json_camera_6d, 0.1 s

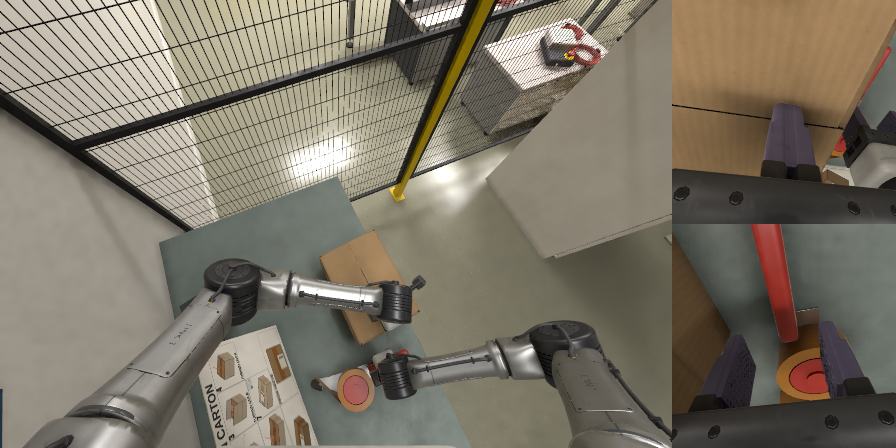R 136 406 783, 0 36 93, 39 86 -34, 55. L 122 229 743, 0 36 93, 43 84 -33, 0. Base. Head 0 69. Camera 1841, 0 -36 -93
{"right": {"position": [0.136, 0.406, 0.783], "rotation": [0.921, -0.363, 0.143, 0.390, 0.858, -0.335], "gripper": 0.055}, "left": {"position": [0.122, 0.229, 0.743], "rotation": [0.904, -0.399, 0.154, 0.427, 0.843, -0.326], "gripper": 0.000}, "base": [0.000, 0.000, 0.000], "head": [-0.001, 1.199]}

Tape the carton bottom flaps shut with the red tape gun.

{"right": {"position": [0.134, 0.412, 0.794], "rotation": [0.921, -0.363, 0.143, 0.390, 0.857, -0.336], "gripper": 0.055}, "left": {"position": [0.120, 0.232, 0.747], "rotation": [0.904, -0.398, 0.157, 0.428, 0.843, -0.327], "gripper": 0.000}, "base": [0.000, 0.000, 0.000], "head": [-0.001, 1.199]}
